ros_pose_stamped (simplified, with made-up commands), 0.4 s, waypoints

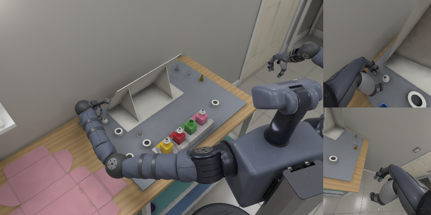R 490 -350 1112, 0 0 -100, 100 9 0, 41, tips 15 19 124, 24 75 126, 6 75 126, -10 40 66, -21 39 59. L 618 531 941, 0 -22 -98, -100 1 0, 28, tips 15 -25 124, 23 -68 125, 6 -68 125, -10 -40 66, -21 -39 60. Base. Camera -324 512 1985, 64 -21 -74, -31 -95 1
right_pose: {position: {x: 0.4898, y: -0.3499, z: 1.1119}, orientation: {x: -0.673, y: -0.740, z: 0.000, w: 0.001}}
right_gripper: {position: 0.0408}
right_thumb: {thumb_x: 0.0150, thumb_y: 0.0189, thumb_z: 0.1242}
right_index: {index_x: 0.0242, index_y: 0.0748, index_z: 0.1257}
right_middle: {middle_x: 0.0060, middle_y: 0.0747, middle_z: 0.1257}
right_ring: {ring_x: -0.0100, ring_y: 0.0405, ring_z: 0.0661}
right_little: {little_x: -0.0214, little_y: 0.0394, little_z: 0.0595}
left_pose: {position: {x: 0.6178, y: 0.5310, z: 0.9413}, orientation: {x: 0.701, y: -0.705, z: 0.079, w: 0.077}}
left_gripper: {position: 0.0280}
left_thumb: {thumb_x: 0.0146, thumb_y: -0.0252, thumb_z: 0.1239}
left_index: {index_x: 0.0234, index_y: -0.0683, index_z: 0.1248}
left_middle: {middle_x: 0.0063, middle_y: -0.0682, middle_z: 0.1250}
left_ring: {ring_x: -0.0102, ring_y: -0.0398, ring_z: 0.0661}
left_little: {little_x: -0.0213, little_y: -0.0388, little_z: 0.0597}
base: {forward: 0.0000, left: 0.0000, turn_left: 0.000}

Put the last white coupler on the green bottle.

right_pose: {position: {x: 0.4896, y: -0.3502, z: 1.1118}, orientation: {x: -0.673, y: -0.740, z: 0.000, w: 0.001}}
right_gripper: {position: 0.0410}
right_thumb: {thumb_x: 0.0151, thumb_y: 0.0183, thumb_z: 0.1242}
right_index: {index_x: 0.0242, index_y: 0.0749, index_z: 0.1257}
right_middle: {middle_x: 0.0059, middle_y: 0.0751, middle_z: 0.1257}
right_ring: {ring_x: -0.0100, ring_y: 0.0404, ring_z: 0.0655}
right_little: {little_x: -0.0212, little_y: 0.0395, little_z: 0.0595}
left_pose: {position: {x: 0.6262, y: 0.5251, z: 0.9319}, orientation: {x: 0.700, y: -0.705, z: 0.084, w: 0.083}}
left_gripper: {position: 0.0278}
left_thumb: {thumb_x: 0.0146, thumb_y: -0.0249, thumb_z: 0.1239}
left_index: {index_x: 0.0233, index_y: -0.0689, index_z: 0.1248}
left_middle: {middle_x: 0.0065, middle_y: -0.0676, middle_z: 0.1252}
left_ring: {ring_x: -0.0103, ring_y: -0.0402, ring_z: 0.0655}
left_little: {little_x: -0.0210, little_y: -0.0388, little_z: 0.0597}
